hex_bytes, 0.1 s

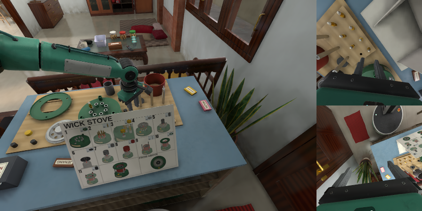R 426 135 255, 0 100 0, -100 0 0, 110. L -119 512 466, -1 100 1, -59 1 -81, 31. Base. Head 0 47. Camera 677, 0 73 68, 100 0 0

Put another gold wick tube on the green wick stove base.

80080080080080080000080A7FF8AB7FE8007F6B8F800800800800800
